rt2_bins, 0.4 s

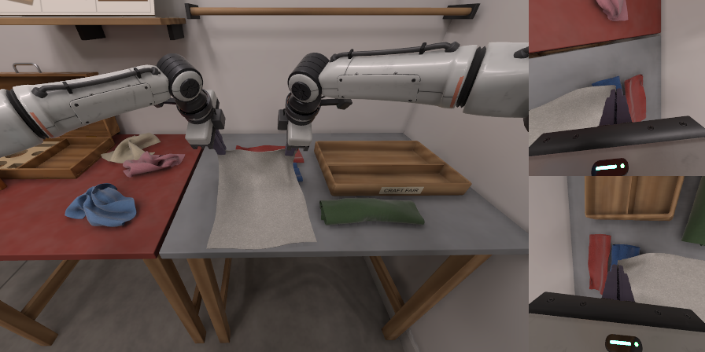R 679 -72 112, 53 2 -85, -85 4 -53, 2. L 687 125 111, 53 -8 -85, 85 -4 53, 2. Base. Camera 157 0 412, 80 0 -60, 0 -100 0

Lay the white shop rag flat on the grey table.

0 109 128 122 126 120 130 249 107 128 122 127 121 129 249 128 128 128
